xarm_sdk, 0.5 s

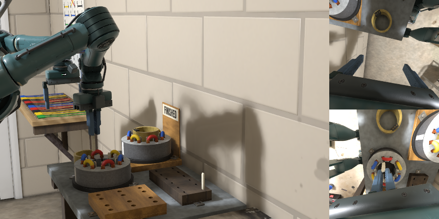R 378 -2 1004, 0 0 -100, 96 26 0, 9. L 348 269 1047, 2 1 -100, -100 0 -2, 110. Base. Camera -1 -1438 1367, 39 90 -20, 92 -40 -2
right.set_servo_cartesian([378.1, -1.6, 1004.4, -180.0, -0.1, 105.3])
right.set_gripper_position(70)
left.set_servo_cartesian([348.2, 268.6, 1047.0, -179.0, 0.5, -89.9])
left.set_gripper_position(850)
base.move(0.0, 0.0, 0.0)

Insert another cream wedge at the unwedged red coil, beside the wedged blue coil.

right.set_servo_cartesian([378.6, -0.9, 959.7, -179.6, -0.5, 105.1])
right.set_gripper_position(0)
left.set_servo_cartesian([348.4, 268.8, 1046.7, -179.1, 0.5, -89.9])
base.move(0.0, 0.1, 0.0)
